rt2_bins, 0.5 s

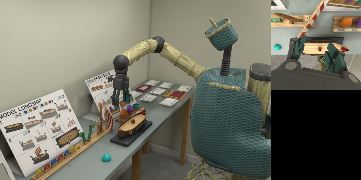R 577 177 193, 0 -1 -100, -38 -93 1, 68. Base. Camera -34 1442 756, 36 -87 -33, -92 -39 2

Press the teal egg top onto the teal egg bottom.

0 108 220 125 128 128 128 100 128 128 128
